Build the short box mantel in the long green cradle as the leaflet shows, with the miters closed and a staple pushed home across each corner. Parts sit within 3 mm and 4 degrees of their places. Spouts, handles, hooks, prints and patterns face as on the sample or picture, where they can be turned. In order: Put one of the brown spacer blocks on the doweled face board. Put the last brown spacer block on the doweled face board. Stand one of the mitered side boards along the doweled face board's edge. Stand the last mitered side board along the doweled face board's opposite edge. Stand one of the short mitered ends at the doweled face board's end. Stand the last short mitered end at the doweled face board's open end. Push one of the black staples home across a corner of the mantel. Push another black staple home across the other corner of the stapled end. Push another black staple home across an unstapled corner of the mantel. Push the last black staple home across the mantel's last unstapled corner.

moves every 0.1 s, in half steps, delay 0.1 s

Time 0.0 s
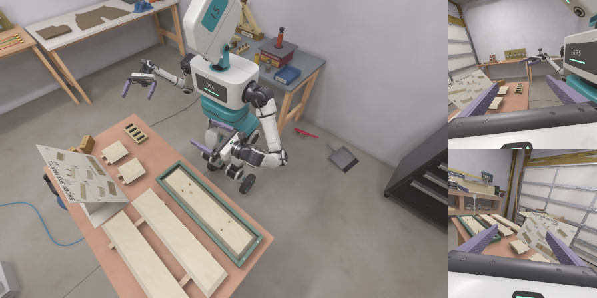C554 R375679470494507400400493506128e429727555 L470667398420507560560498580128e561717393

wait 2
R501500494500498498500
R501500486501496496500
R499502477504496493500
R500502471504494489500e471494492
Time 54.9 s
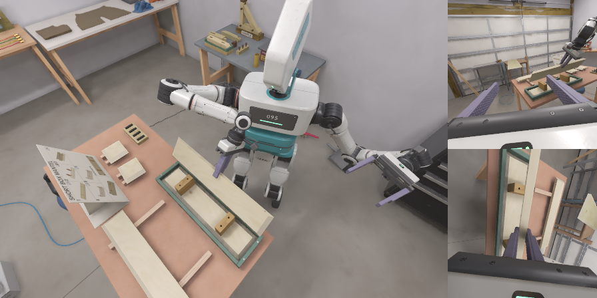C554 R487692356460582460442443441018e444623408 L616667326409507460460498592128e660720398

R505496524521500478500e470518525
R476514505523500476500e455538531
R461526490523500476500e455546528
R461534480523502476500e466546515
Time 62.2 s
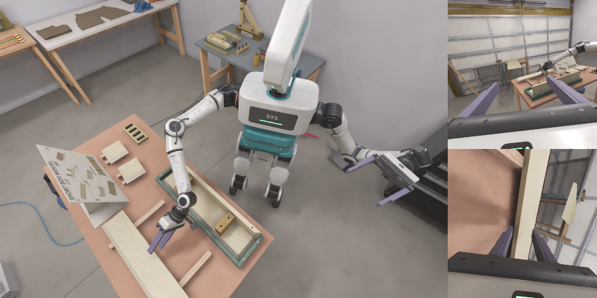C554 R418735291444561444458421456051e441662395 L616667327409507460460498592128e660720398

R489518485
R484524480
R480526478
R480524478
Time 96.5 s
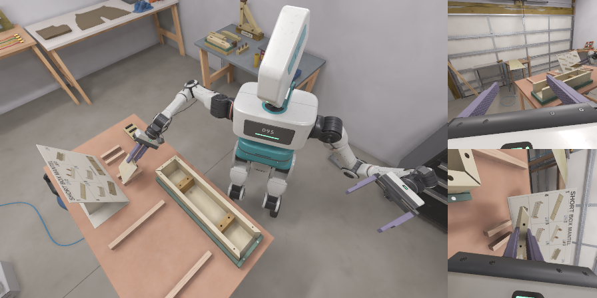C554 R375714387436557448442420485017e448683491 L608667306408507461460499592128e653720377

R557448434495516473500e422482435
R560452435495518476500
R563456433494518478500
R567458432494516478500
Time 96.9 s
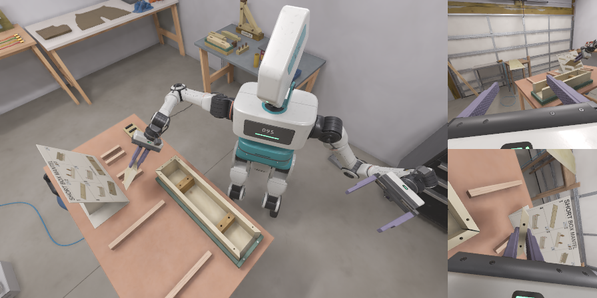C554 R387702373443567453425434497017e431678476 L608667306408507461460499592128e653720377

R569462433491516482500
R573468431491518484500
R577474432491516484500
R579478435491516486500
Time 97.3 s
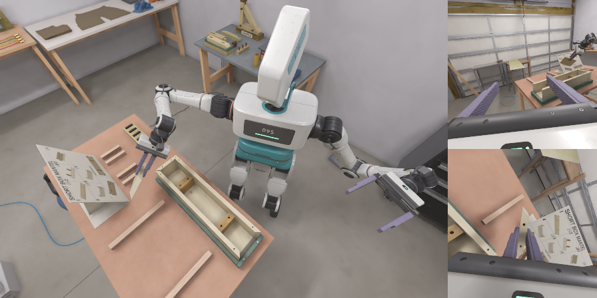C554 R403694358447573457417446510017e418664457 L608667306408507461460499592128e653720377

R582480439490516488500e486428401
R586482442492514488500e494432401
R589484445492514488500e505436397
R593492448493516486500e513442397
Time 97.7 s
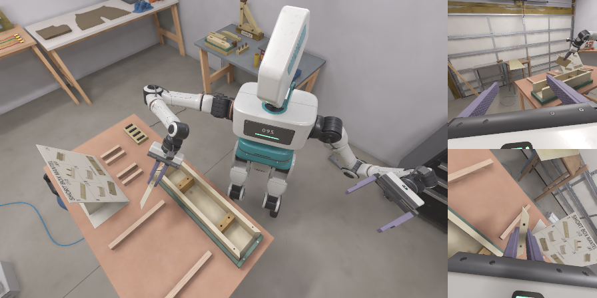C554 R421689344449575458414455523017e414648434 L608667306408507461460498592128e653720377

R591492447492516488500e523446397
R591492447492514488500e533452399
R593494446495514487500e541460400
R593496448497514485500e549468404
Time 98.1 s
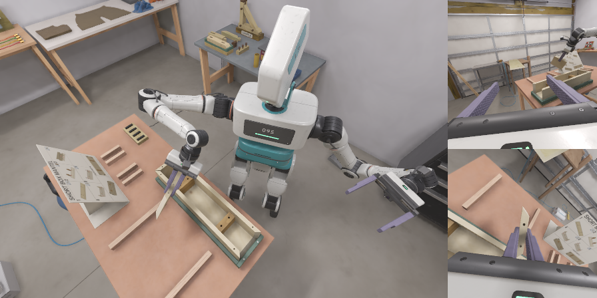C554 R444688331452578461414466537017e422634405 L608667306408507461460498592128e653720377

R593498448499514484500e553472411
R594498448500514482500
R594500448503514478500
R594500450507514477500
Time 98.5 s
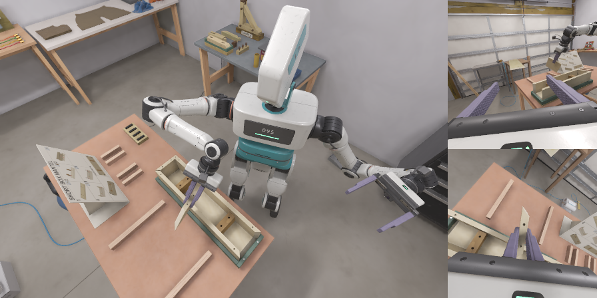C554 R462687321457583466415475546017e431630390 L608667306408507461460499592128e653720377

R596500452509514475500
R596500450509514475500
R596498450509514475500
R596498450511514476500
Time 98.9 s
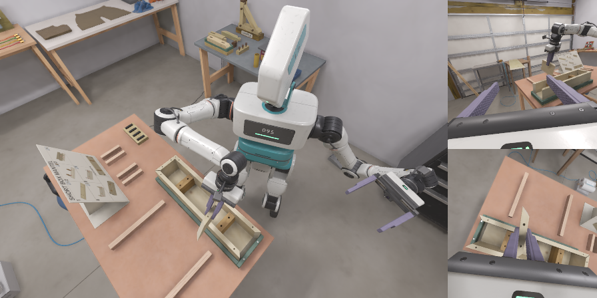C554 R483687310470592476417487555017e446630374 L608667306408507461460498592128e653720377

R594500448511514476500
R592504450513514476500
R588512451513514476500
R581526455513514478500
